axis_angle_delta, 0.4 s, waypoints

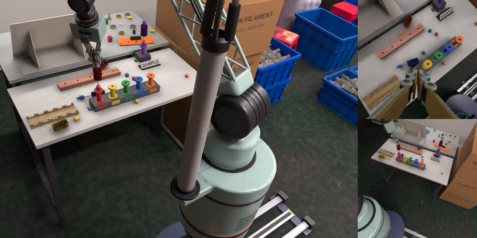R 761 134 1025, 19 -19 -96, -71 -71 0, 1. Base. Camera -435 635 1858, 56 -49 -67, -57 -81 11

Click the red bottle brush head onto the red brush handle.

position: 0.0 0.0 -0.5; rotation: 0.01 -0.97 0.25 0.1; gripper: 0.0
base: 0.0 0.0 0.0
